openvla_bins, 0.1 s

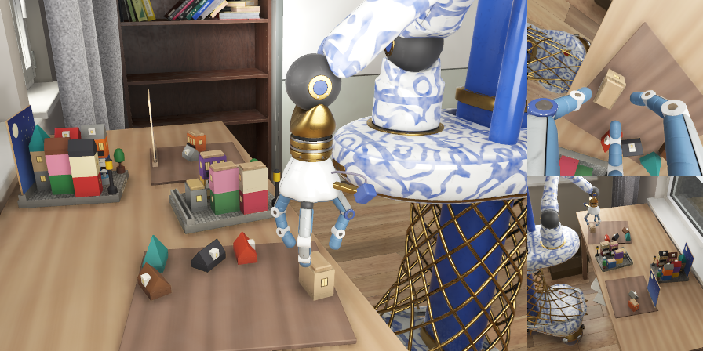R 68 109 702, 1 93 38, -94 13 -30, 57, tips 0 -45 146, 28 16 146, -28 17 146. Base. Camera 447, -1 -93 -37

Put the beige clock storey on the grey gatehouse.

128 128 128 128 128 128 102 128 128 128 128 128 128 128 128 128 128 128 128
